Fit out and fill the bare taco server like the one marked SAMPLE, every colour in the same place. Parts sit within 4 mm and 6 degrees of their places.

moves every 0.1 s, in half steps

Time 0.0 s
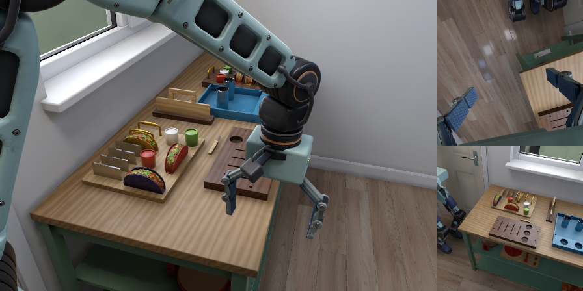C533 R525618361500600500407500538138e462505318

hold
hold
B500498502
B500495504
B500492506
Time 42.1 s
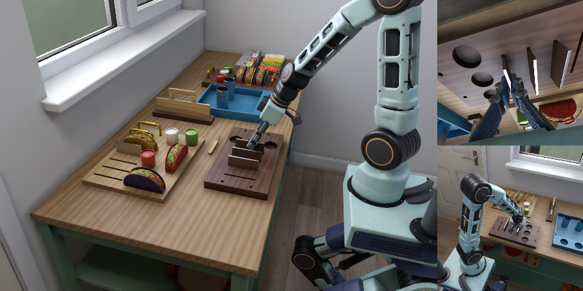C533 R531662498461592512471500404004e598532447

R500506500500500500511
hold
hold
hold
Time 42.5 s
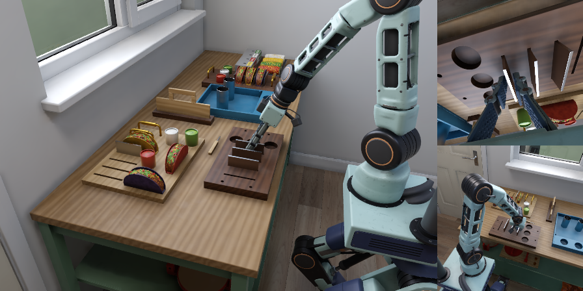C533 R531663498461592512471500404017e597532448

hold
hold
hold
hold
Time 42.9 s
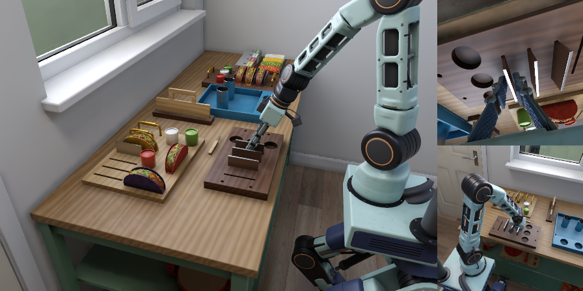C533 R531663498461592512471500404017e597532448

hold
hold
R500490500
R498476499
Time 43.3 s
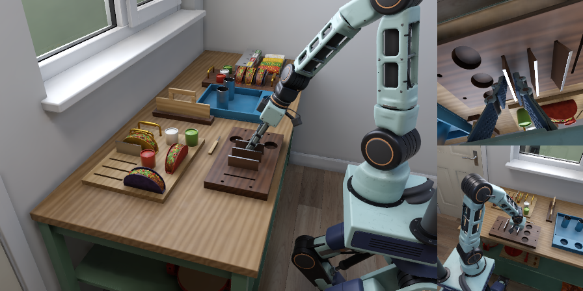C533 R531662498461592512471500404017e598532447

R491454500
R477438501
R452436501
R427442504500500500538
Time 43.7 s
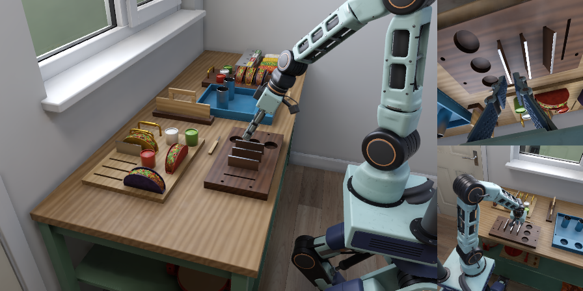C533 R526650498461591512471500404017e601531441

R409454506
R403468503
R399478503
R396484503
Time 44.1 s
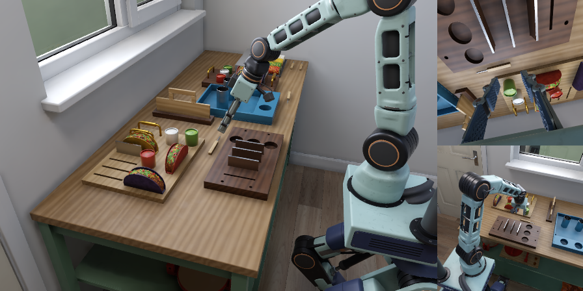C533 R505642498462592511471500404054e592533446

R396490503
R396492503
R397494502
R399496503501502503500e436534527
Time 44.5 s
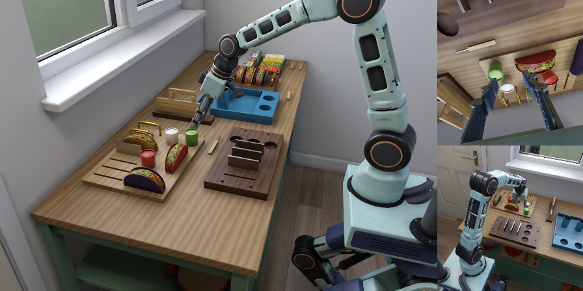C533 R483640499462592511471500404055e578538452

R396498503
R396500503
R396502503
R398506504
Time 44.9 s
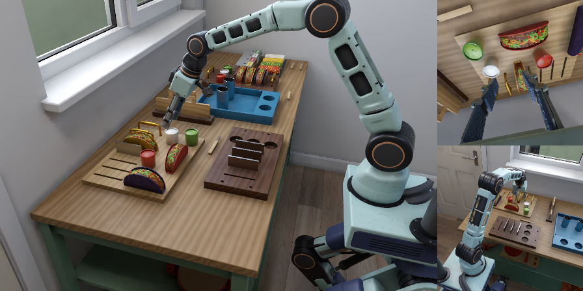C533 R460640499462592511471500404055e562548456

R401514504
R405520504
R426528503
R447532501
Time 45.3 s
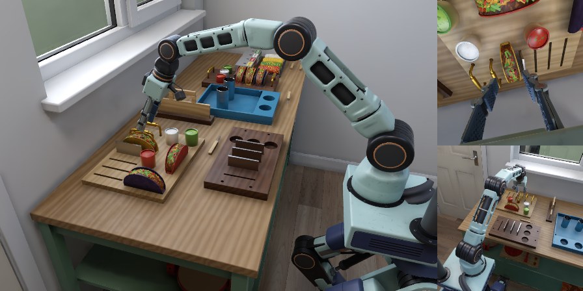C533 R440645500462592511471500404055e547563459

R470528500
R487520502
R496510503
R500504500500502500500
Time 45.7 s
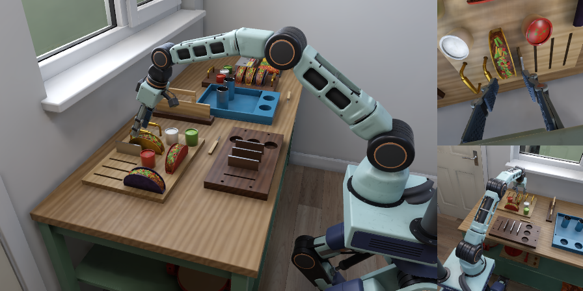C533 R436649500461592512471500404055e543568460

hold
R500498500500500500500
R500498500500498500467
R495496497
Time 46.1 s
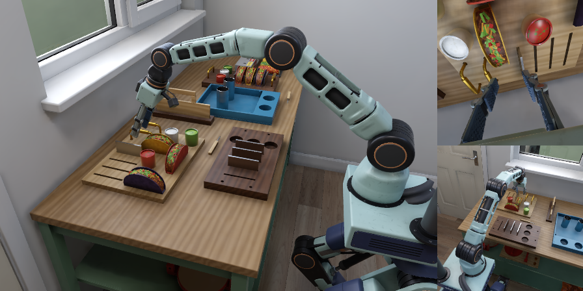C533 R436649500462592512470500404053e543568460

R487490491
R475484482499502497500
R468482476
R466494475499502497500
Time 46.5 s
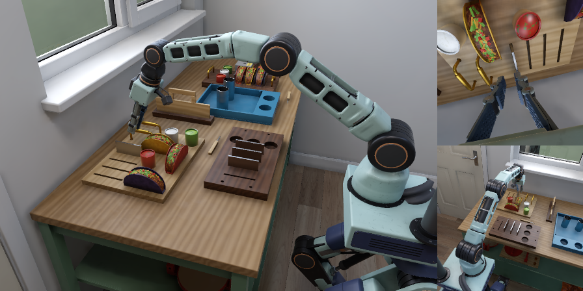C533 R431646496463592511470500405022e539572458

R472508480499502497500
R483518489
R491516495
R498508499
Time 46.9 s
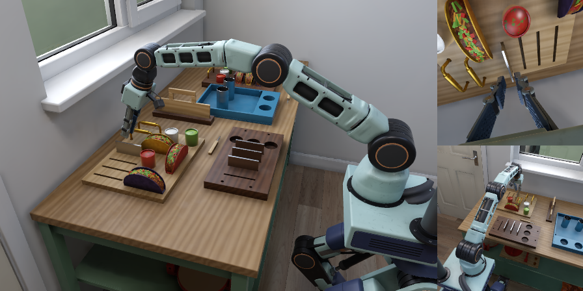C533 R427649494464593511469500405022e535579457

hold
hold
hold
R500510500
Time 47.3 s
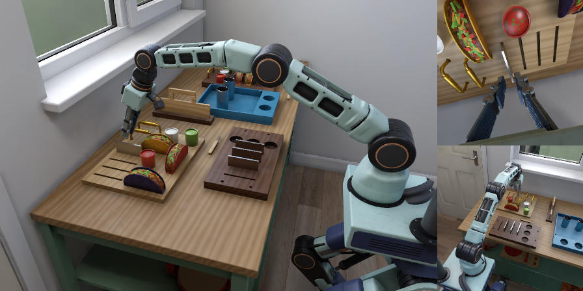C533 R427649494464593511469500405022e536578457

R500520500
R500538500
R501550498
R500552500
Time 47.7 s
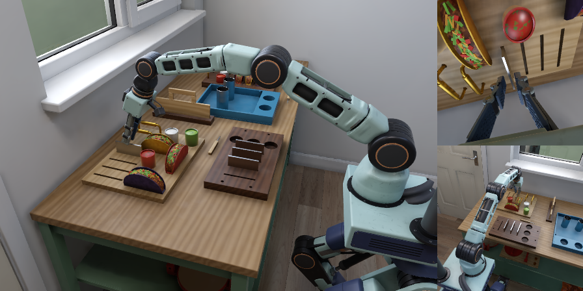C533 R427657493464593511469500405022e535580458

R500544500500498500500
R500530500
R500518500
R500508500
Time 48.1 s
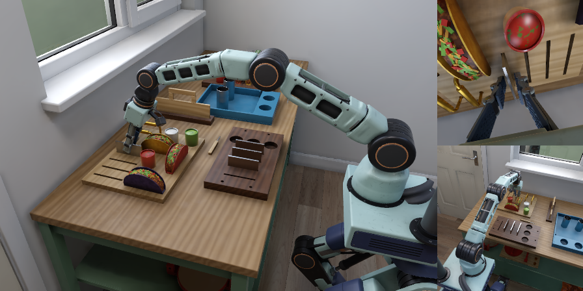C533 R427664494464593511470500405022e534582458

hold
hold
R500498500500500500478
hold
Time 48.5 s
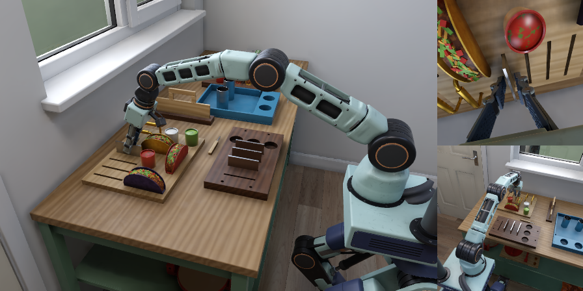C533 R427664494464593511470500405021e534582458

hold
hold
hold
hold
R500498500
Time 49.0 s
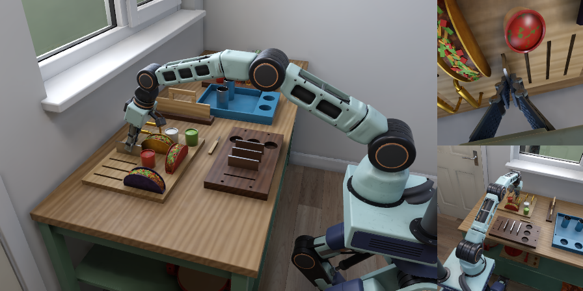C533 R427664494464593511470500405004e534582458

R500488500
R500474500
R503452499
R509432496
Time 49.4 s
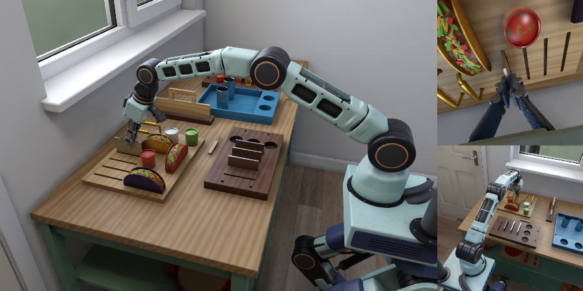C533 R428658494464593511470500405004e535580458

R533424488
R558428481
R578442473
R589460468
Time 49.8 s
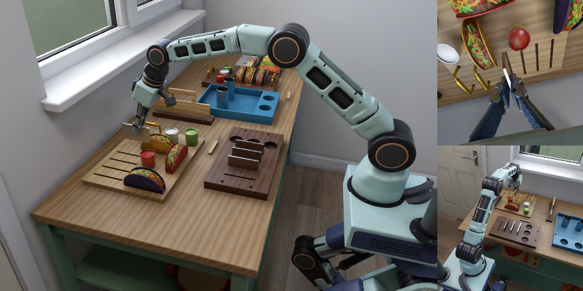C533 R439644490463592511470500405004e546562454

R596474465
R599482467
R599490467
R599496467499498497500
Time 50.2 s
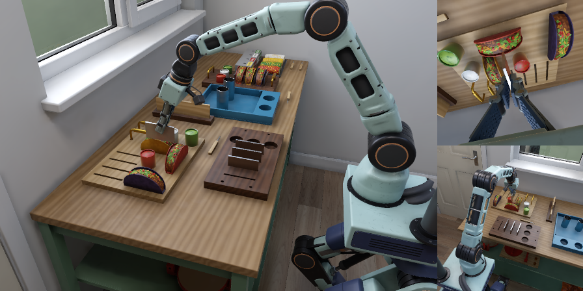C533 R460639483463592511470500405004e564545448

R598498466
R598498466
R600500465
R600502465
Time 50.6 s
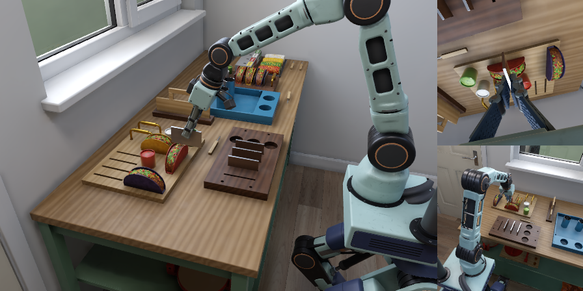C533 R481639475463592511470500404004e582535442

R598504466
R597508468499498497500
R597514468
R595522467
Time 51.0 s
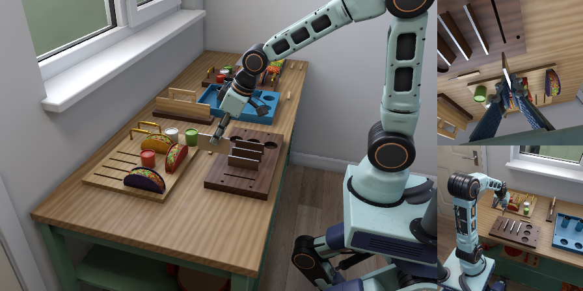C533 R503641468463592511471500404004e599530435

R587536469
R578548473
R552554483
R528552490
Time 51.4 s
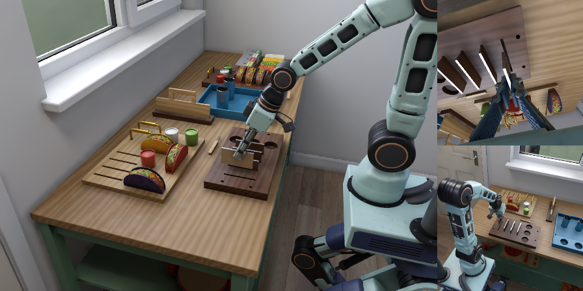C533 R519650463463592511471500404004e608529432

R514542496
R505526498
hold
hold
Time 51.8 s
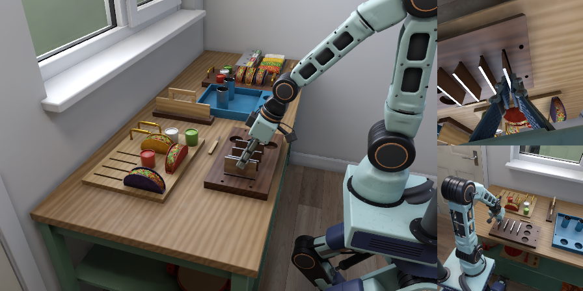C533 R521657462464593511471500404004e605530433

R500500500
R500500500
hold
R499500497
R499502497
R501506498
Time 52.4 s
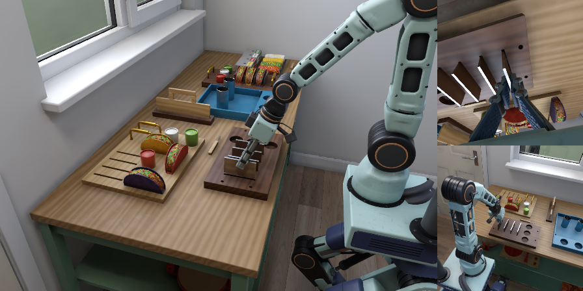C533 R521657462464593511471500404004e604530433

R500510500
R500510500
R500510500
R501510498
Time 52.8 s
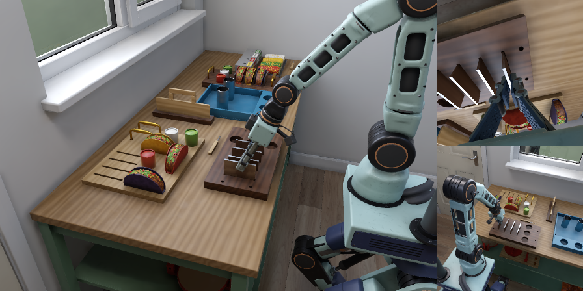C533 R521659462464593511471500404004e602530434

R500512500
R500512500
R502510501
R500510500
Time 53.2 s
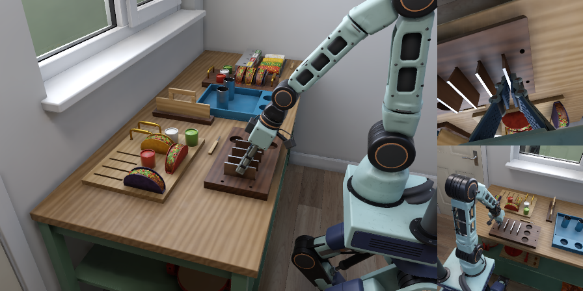C533 R521662462464593511471500404004e600530435

R500508500
R500504500500500500511
hold
R500500500
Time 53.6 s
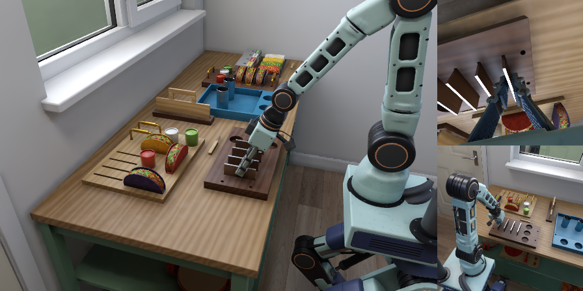C533 R521663462464593511471500404016e599530435

hold
hold
hold
hold
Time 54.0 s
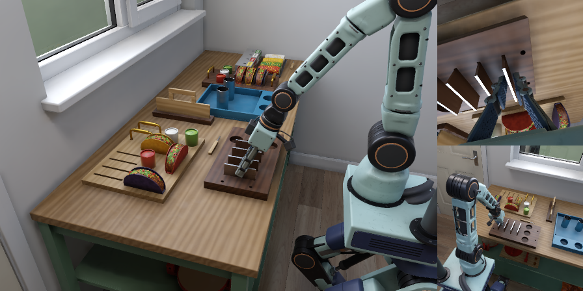C533 R521663462464593511471500404017e599530435

hold
hold
hold
hold
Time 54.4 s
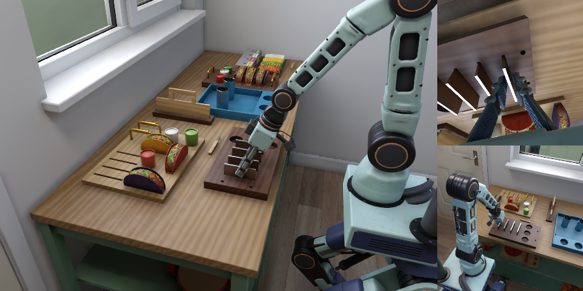C533 R521663462464593511471500404017e599530435

R500488500
R500474500
R494454503
R484442509
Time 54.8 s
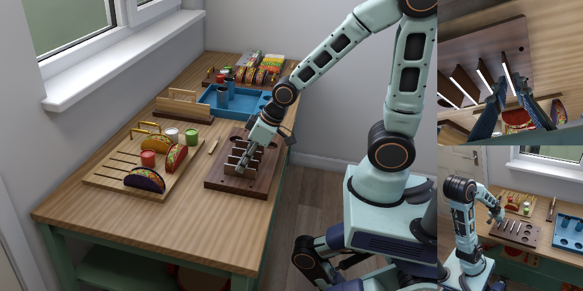C533 R520657462464593511471500404017e604530434

R459448526
R434460544500500500514
R414474554
R410484554
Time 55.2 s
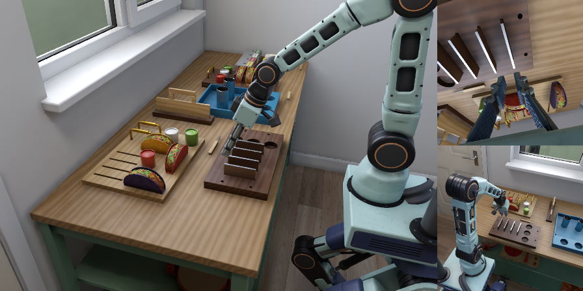C533 R507648470464593510471500404026e598531436

R408490557
R407492559500502500500
R408494557
R409494556
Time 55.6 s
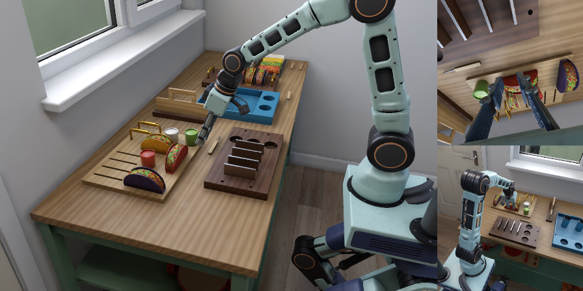C533 R487646482465593510471500404031e581536444

R408494557
R409494556
R408494557
R408494557501502503500
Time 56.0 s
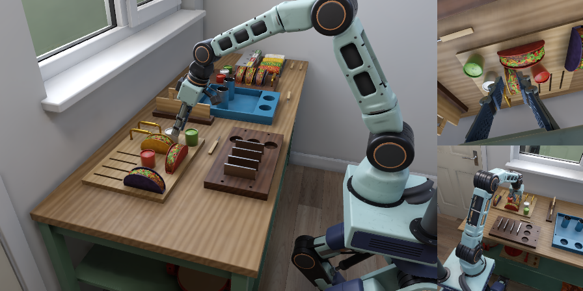C533 R467645495465593510471499404031e565546452

R408494557
R408494557
R409498556
R413504553
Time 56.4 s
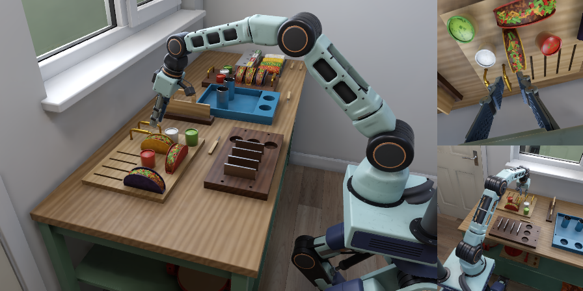C533 R447644507466593510470499405031e549562461

R425514546
R442520537
R465518522
R483516511
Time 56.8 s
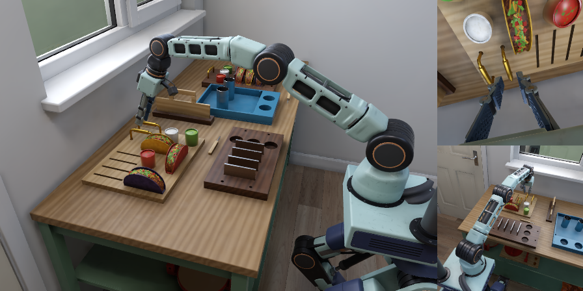C533 R435649514465593510470499405031e538582468

R494506503
hold
hold
R498500499
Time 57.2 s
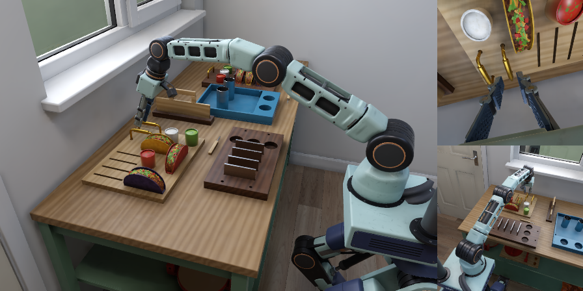C533 R434649515464593511470499405031e538583468

hold
R500502500
R500508500500502500500
R500516500
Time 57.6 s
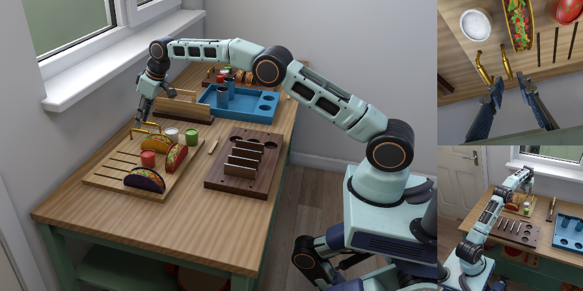C533 R434650515464593511470499405031e538583468

R500532500
R500542500
R499542502
R500534500
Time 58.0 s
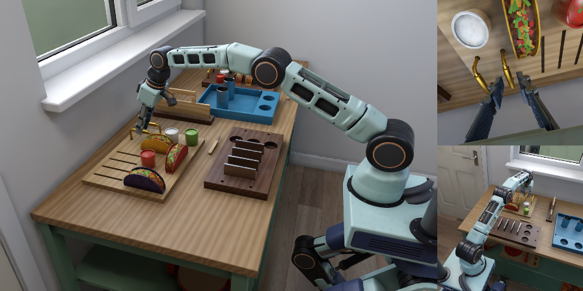C533 R434658515465593511469499405031e537584468

R500524500
R500514500
R500506500
hold
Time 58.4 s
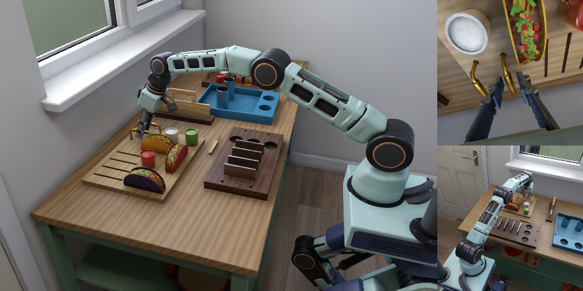C533 R434662515465593511469499405031e537585468

R500500500500500500469
hold
hold
hold
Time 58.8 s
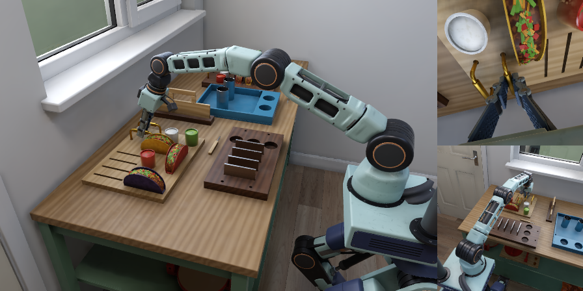C533 R434662515465593511469499405013e537585468

hold
hold
R500498500
R500486500
R500470500
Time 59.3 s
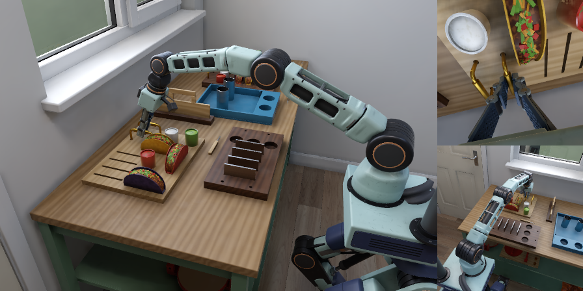C533 R434661515465593511469499405013e537585468

R500444500
R501422498
R515412490
R530424478
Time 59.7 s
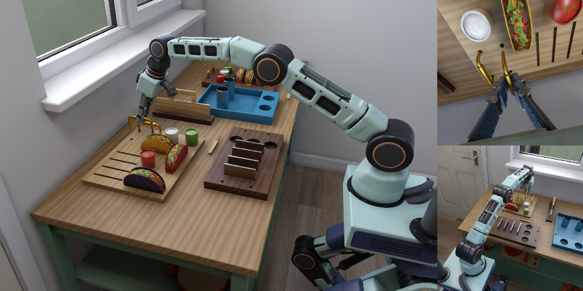C533 R435646514465593511469499405013e539579467

R550446461
R569464448500498500500
R582480440
R589490434
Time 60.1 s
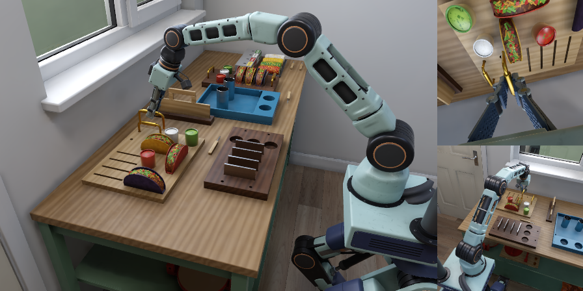C533 R449637504463592511470500405013e553557458

R592498429
R591500431
R590504433
R590506433499498497500
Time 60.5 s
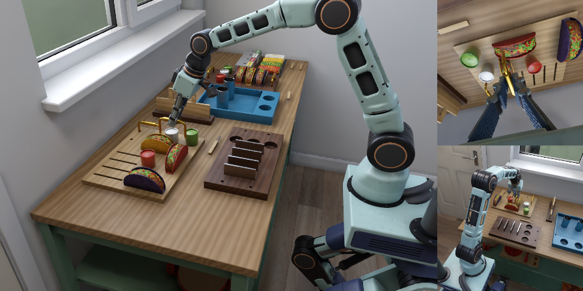C533 R469637489463592511470500405013e570541448

R590506433
R590506433
R589508434
R589508434
